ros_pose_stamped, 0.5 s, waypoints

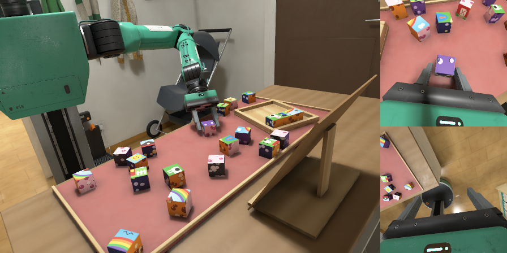R 514 -199 331, 0 0 -100, 0 -100 0, 110. L 393 453 32, 68 -18 -71, -26 -96 -1, 52. Base. Camera 1077 73 385, -83 38 -41, 46 88 -11
right_pose: {position: {x: 0.5140, y: -0.1988, z: 0.3305}, orientation: {x: 1.000, y: 0.000, z: -0.001, w: 0.001}}
right_gripper: {position: 0.1100}
left_pose: {position: {x: 0.3932, y: 0.4533, z: 0.0316}, orientation: {x: 0.916, y: -0.124, z: 0.378, w: 0.047}}
left_gripper: {position: 0.0520}
base: {forward: 0.0000, left: 0.0000, turn_left: 0.000}

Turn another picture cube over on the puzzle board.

right_pose: {position: {x: 0.5149, y: -0.1988, z: 0.3302}, orientation: {x: 1.000, y: 0.000, z: -0.001, w: 0.000}}
left_pose: {position: {x: 0.4052, y: 0.4527, z: 0.0421}, orientation: {x: 0.989, y: -0.135, z: 0.067, w: 0.005}}
